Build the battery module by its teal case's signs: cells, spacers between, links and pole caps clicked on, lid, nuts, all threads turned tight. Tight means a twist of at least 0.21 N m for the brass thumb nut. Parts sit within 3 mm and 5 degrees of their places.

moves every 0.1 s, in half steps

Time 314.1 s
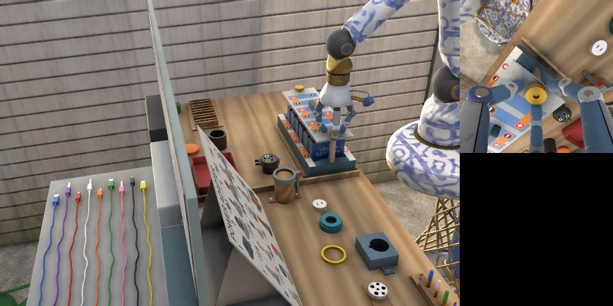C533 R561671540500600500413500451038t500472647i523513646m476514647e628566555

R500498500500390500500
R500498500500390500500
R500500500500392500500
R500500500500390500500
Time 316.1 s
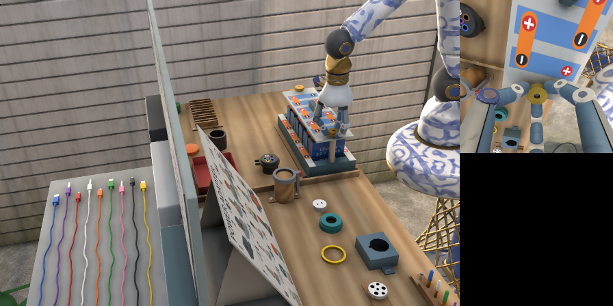C533 R561671540500600500600500490024t500481647i518510647m482511647e627566558

R500500500500572500500t500508496i489495495m511493495
R500500500500594500500m510493495
R500500500500604500500i488495494
R500500500500606500500t500509496i487494494m512492494
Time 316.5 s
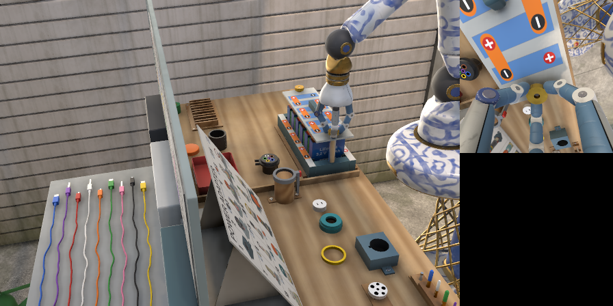C533 R561671540500600500572500430024t500481646i518509646m483510646e627566557

R500500500500606500500t500511495i485493493m513491493
R500500500500606500500m514491493
R500500500500606500500
R500500500500606500500
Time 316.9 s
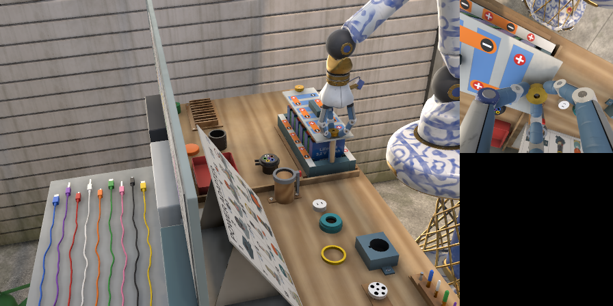C533 R561671540499600500502500400023t500481646i518509646m483510646e628566557

R500500500498606499500
R500500500498606499500
R500500500501606498500
R498500499501606498500
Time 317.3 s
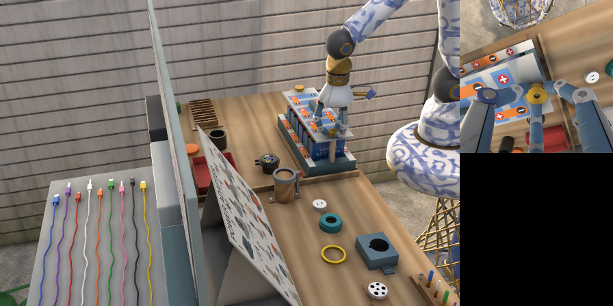C533 R561671540500600500432500427023t500481646i518509646m483510646e628566556

R498500499500606500500
R500500500500606500500i484494492m513492493
R500500500500606500500
R498500499500604500500
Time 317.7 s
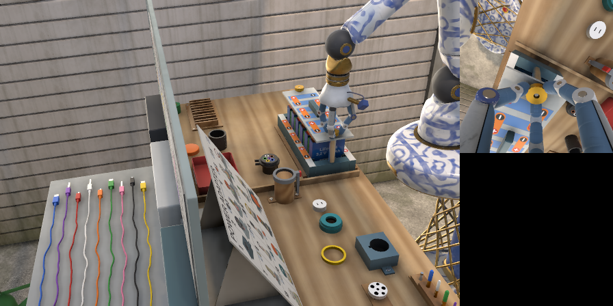C533 R561671540500600501400500495023t500481646i518509646m483509646e628566556

R498500499499606502500
R498500499499606502500
R498500499500606500500
R498500499500606500500
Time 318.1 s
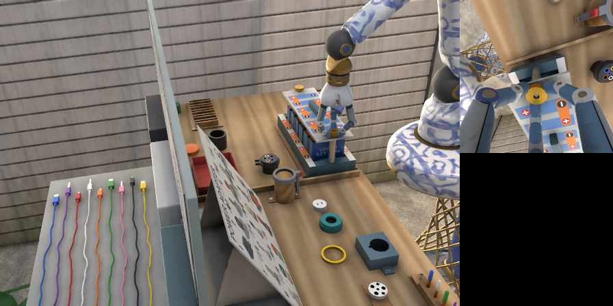C533 R561671540500600501425500566023t500481646i517510646m482509646e628566555

R498500499500606500500
R499500502500606500500i486494493
R499500502500606500500
R499500502499606502500
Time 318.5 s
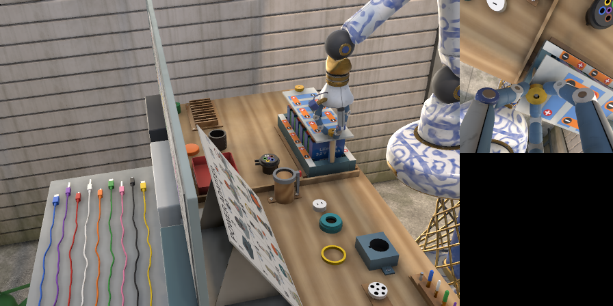C533 R561671540501600500492500600023t500481646i517510646m482509646e627566555

R500500500499606502500
R499500502500606500500
R497500501500606500500
R499500502500602500500
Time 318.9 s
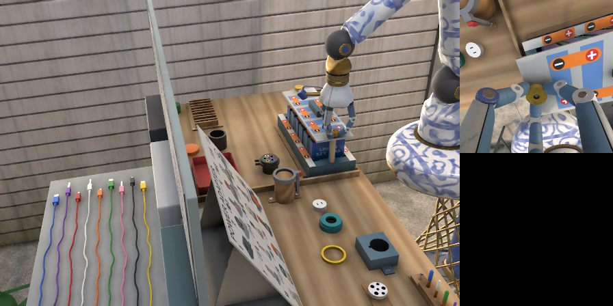C533 R561672539500600500563500577023t500481646i517510646m482509646e628566554

R500500500500586500500
R500500500500564500500
R499500502500534500500
R499500502500512500500i487492493m515492493
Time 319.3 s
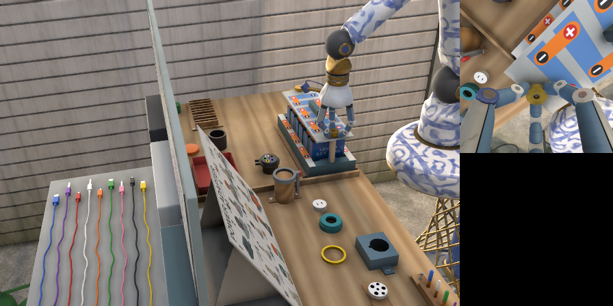C533 R561672539500600499588500548023t500481646i517510646m482509646e628566554

hold
hold
R500498500500496500500t500509496i490494495m511494495
R500498500500494500500t500503499i496498499m504498499
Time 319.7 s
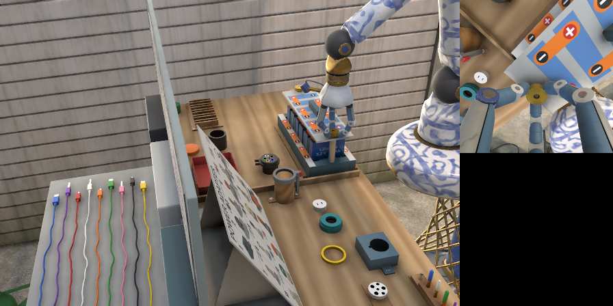C533 R561671539500600499587500549023t500481646i517510646m482509646e628566554

R499498502502488501500t500499500i500501500m499500500
R499500502502478501500i501501500m499501500
R500500500500458500500t500498500i502501500m499501500
R500500500500438500500t500498500i502500500m499501500
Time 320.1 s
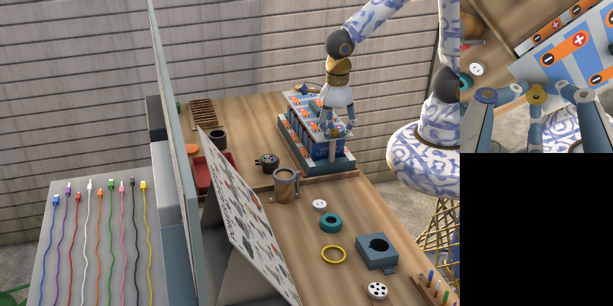C533 R561671540500600500574500567028t500479647i519512646m480510647e628566554

R500500500500418500500t500494500i505502500m496503500
R502500501500400500500
R502500501500392500500m497503500
R501500498500390500500t500498500
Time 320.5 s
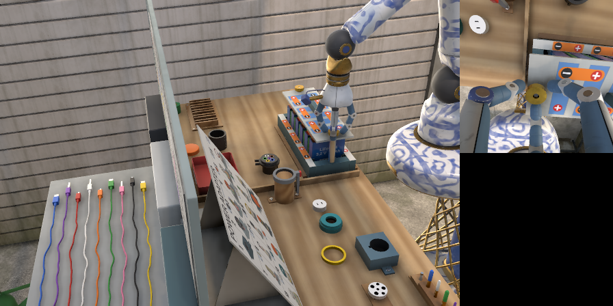C533 R561671540500600500511500599038t500473647i523513646m476513647e628566554

R500500500500390500500
R500500500500390500500
R500500500500392500500
R500498500500392500500
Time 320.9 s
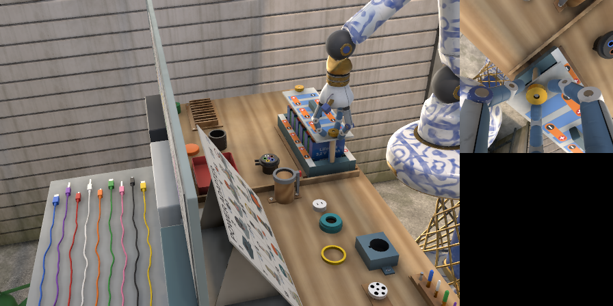C533 R561672540500600500437500578039t500473647i523514646m476514647e628566555

R500498500500390500500
R500500500500390500500
R499500502500390500500
R500500500500390500500
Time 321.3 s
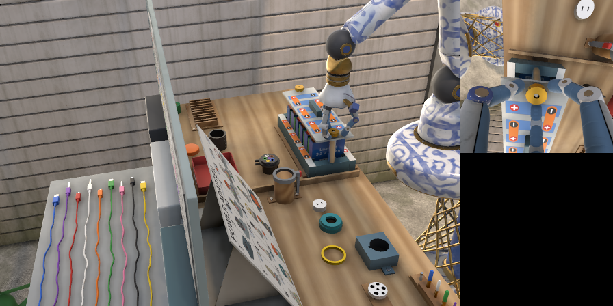C533 R561671540500600500400500508039t500473647i523514646m476514647e628566555

R500500500500392500500
R500500500500390500500
R500500500500390500500
R500498500500390500500e497500510
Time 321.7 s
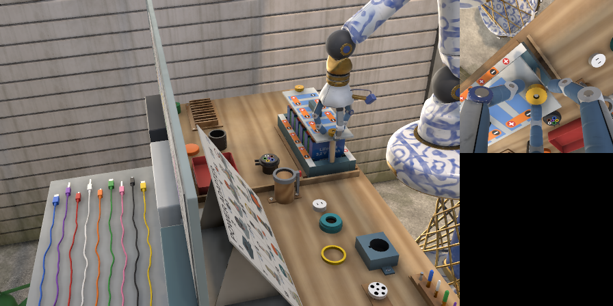C533 R561672540500600500425500434039t500473647i523514646m476514647e628566555

R500498500500390500500
R499500502500392500500
R500500500500390500500
R500500500500390500500
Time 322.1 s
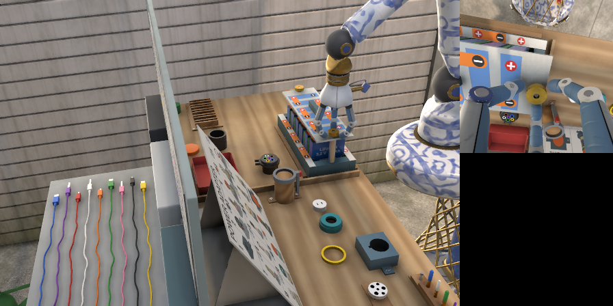C533 R561671540500600500495500400039t500473647i523514646m476514647e627566557

R500500500499390502500
R500500500499390502500
R500500500502390501500
R500500500502390501500
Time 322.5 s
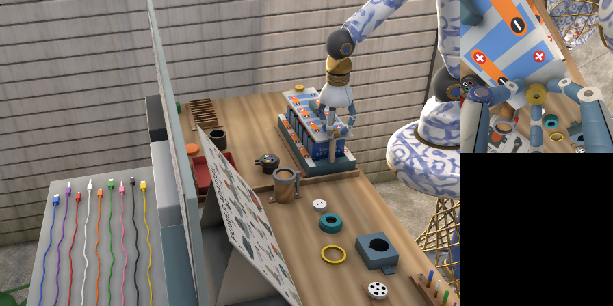C533 R561672540500600500568500427039t500473647i523514646m476514647e627566557

R500500500500390500500
R500498500500394500500t500503500i498499500m503498499
R500498500500408500500t500505500i496498500m505497499
R501500498500428500500t500505500m505497500
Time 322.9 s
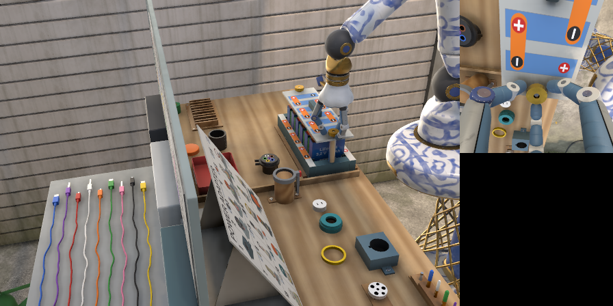C533 R561671540500600500599500489033t500476647i521513646m479512646e627566558

R500500500500458500500t500505500i496498500m504498500
R500500500499484502500t500505500i496498500m504498500
Rt500505500i496497500m504498500
Rt500500499i501500500m504498500
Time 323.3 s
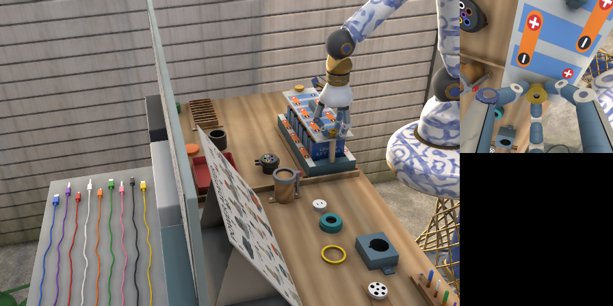C533 R561671540500600500600500502026t500479647i519511647m482510647e627566558

Rt500503498i497498498m503498498
Rt500508496i491494495m508495495
Rt500510496i488493494m510494494
R500500500i489493495
Rm509495496
Ri490494496
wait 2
R501500498500522500500
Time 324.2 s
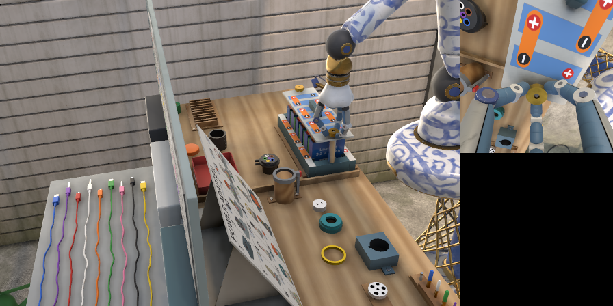C533 R561672540500600500600500500024t500480646i518511646m483510646e627566558

R501500498501548498500
R500500500501576498500
R500500500500594500500t500510496i487494494m510493495
R502500501500602500500t500511495i485494493m511492494
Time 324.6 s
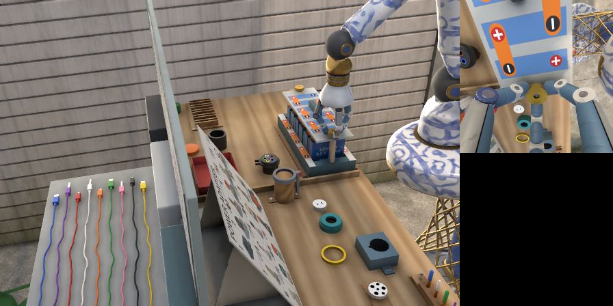C533 R561672540500600500584500445024t500480646i519510646m484510646e627566557

R502500501498606499500t500512495i484493492m512491493
R500500500498606499500i485493493m513491493
R501500498500606500500
R501500498500606500500
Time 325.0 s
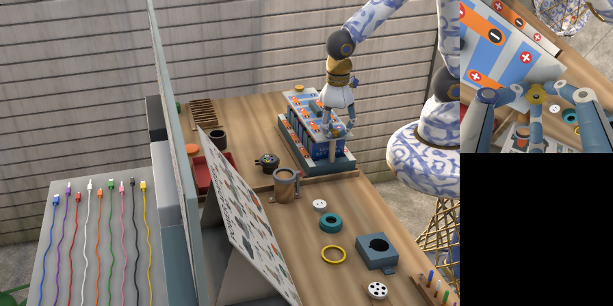C533 R561672540500600500522500402023t500480646i518510646m483509646e627566557

R500500500500606500500
R500500500501606498500
R500500500501606498500
R500500500500604500500
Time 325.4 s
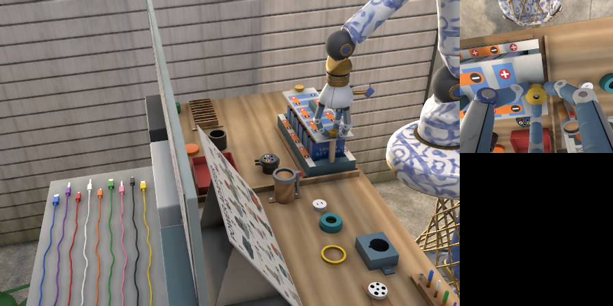C533 R561672540500600501448501415023t500481646i518510646m483509646e627566556

R501500498499606502500
R500500500498606499500
R500500500498606499500
R500500500500608500500
